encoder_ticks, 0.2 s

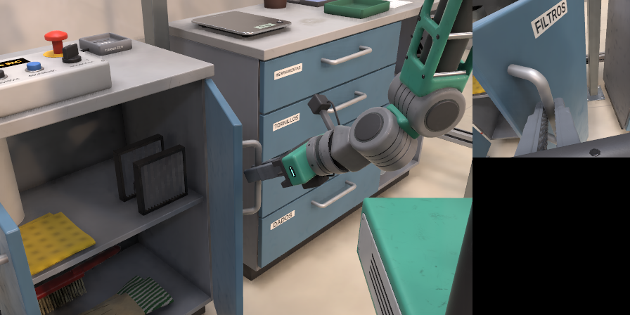R joints -14 19 49 103 -42 -37 -50, 475 302 558, 53 68 -50, 79 -61 1, 12. Torso joints 272. Camera -313 316 995, 89 2 -46, 2 -100 -1
1884,2264,2611,3220,1574,1627,1481,12,272

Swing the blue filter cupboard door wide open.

2008,2294,2620,3163,1495,1734,1385,8,272
